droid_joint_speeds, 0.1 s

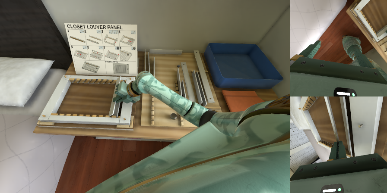R joints 20 19 -28 102 67 -76 82, 478 -59 870, 36 62 -70, -35 -60 -72, 4. L joints 117 -23 77 100 -64 -135 -32, 392 413 1248, 0 0 -100, 0 -100 0, 110. Torso joints 369. Base. Head -28 56. Camera 118 -33 1394, 49 -26 -83, -47 -88 0

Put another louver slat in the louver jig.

[-0.14, 0.06, 0.06, -0.01, 0.03, 0.22, -0.23, 1.00, 0.00, -0.01, 0.00, 0.01, 0.00, 0.00, 0.00, 0.00, 0.000, 0.000, 0.000, 0.00, 0.00, 0.00]
